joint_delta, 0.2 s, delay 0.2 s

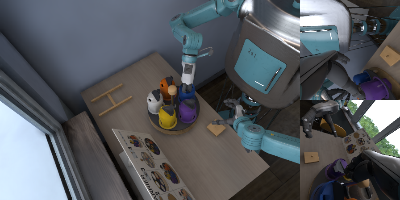R joints 43 45 -45 134 49 -83 28, 387 -130 223, 0 -1 -100, 78 63 0, 0, tips 12 46 121, 23 48 125, 3 55 126. L joints 81 48 -101 109 -41 47 31, 347 46 202, 27 -74 -62, 94 33 1, 96, tips 15 12 123, 22 -106 124, 4 -107 125. Torso joints 420. Base. Camera 768 298 1015, -21 -51 -83, -83 54 -12

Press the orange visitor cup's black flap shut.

R472625556457715622231500t501499501i500501500m501499500 L500500500500500500501500t500500499i500500500m500500500 B500500500
